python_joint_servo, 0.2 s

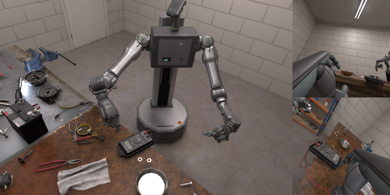R joints 58 44 67 56 -90 -28, 815 -452 989, 11 -4 -99, 83 55 8, 51, tips 18 9 148, 18 103 149, 7 52 88, -12 48 78, -25 47 71. L joints 44 15 57 116 -51 -49, 837 99 909, 17 -95 -25, -68 7 -73, 38, tips 18 -17 138, 17 -95 139, 8 -52 88, -12 -48 78, -26 -47 71. Torso joints 602. Camera 1544 -342 1843, -74 7 -66, 6 100 4
right.servo_j([1.006, 0.773, 1.175, 0.982, -1.563, -0.494])
right.gripper.move(0.051)
right.move_thumb(0.018, 0.009, 0.148)
right.move_index(0.018, 0.103, 0.149)
right.move_middle(0.007, 0.052, 0.088)
right.move_ring(-0.012, 0.048, 0.078)
right.move_little(-0.025, 0.047, 0.071)
left.servo_j([0.765, 0.265, 0.987, 2.028, -0.886, -0.847])
left.gripper.move(0.038)
left.move_thumb(0.018, -0.017, 0.138)
left.move_index(0.017, -0.095, 0.139)
left.move_middle(0.008, -0.052, 0.088)
left.move_ring(-0.012, -0.048, 0.078)
left.move_little(-0.026, -0.047, 0.071)
torso.move(0.602)

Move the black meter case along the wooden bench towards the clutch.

right.servo_j([1.118, 0.649, 1.041, 0.850, -1.585, -0.450])
right.gripper.move(0.066)
right.move_thumb(0.018, -0.002, 0.148)
right.move_index(0.018, 0.114, 0.149)
left.move_thumb(0.018, -0.017, 0.137)
left.move_ring(-0.012, -0.047, 0.078)
left.move_little(-0.025, -0.047, 0.071)
